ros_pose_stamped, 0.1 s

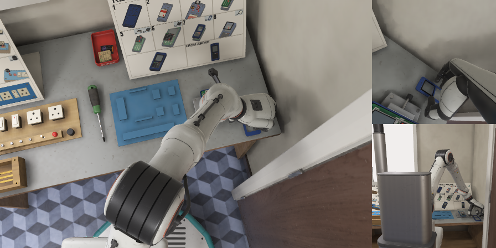R 572 -378 10, 0 0 -100, 21 -98 0, 31, tips 23 30 157, 23 102 159, 9 62 105, -14 57 94, -30 55 84. Camera 230 -174 1054, 29 1 -96, 0 -100 -1
pose: {position: {x: 0.5721, y: -0.3775, z: 0.0103}, orientation: {x: -0.994, y: -0.108, z: 0.002, w: 0.000}}
gripper: {position: 0.0307}
thumb: {thumb_x: 0.0231, thumb_y: 0.0302, thumb_z: 0.1571}
index: {index_x: 0.0227, index_y: 0.1025, index_z: 0.1587}
middle: {middle_x: 0.0092, middle_y: 0.0619, middle_z: 0.1049}
ring: {ring_x: -0.0140, ring_y: 0.0569, ring_z: 0.0937}
little: {little_x: -0.0302, little_y: 0.0555, little_z: 0.0845}

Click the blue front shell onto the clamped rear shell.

pose: {position: {x: 0.5720, y: -0.3780, z: 0.0022}, orientation: {x: -0.994, y: -0.108, z: 0.001, w: 0.000}}
index: {index_x: 0.0227, index_y: 0.1026, index_z: 0.1588}
middle: {middle_x: 0.0093, middle_y: 0.0618, middle_z: 0.1041}
ring: {ring_x: -0.0140, ring_y: 0.0569, ring_z: 0.0935}
little: {little_x: -0.0302, little_y: 0.0558, little_z: 0.0843}
